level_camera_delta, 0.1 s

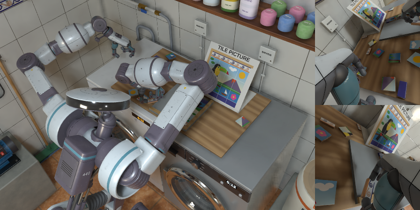R -130 1245 1196, 5 98 -19, 97 -1 23, 31, tips 23 23 135, 24 93 135, 9 56 78. L -300 1169 1521, 0 100 1, -100 0 4, 37, tips 23 -18 142, 23 -98 144, 8 -54 93. Base. Camera 1314, -6 73 68, 100 8 0

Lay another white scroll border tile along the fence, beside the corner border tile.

R531505474498537500485t501509498i501492498m500500500 L500500500500500500499t500499500i500500500m500500499 B500500500
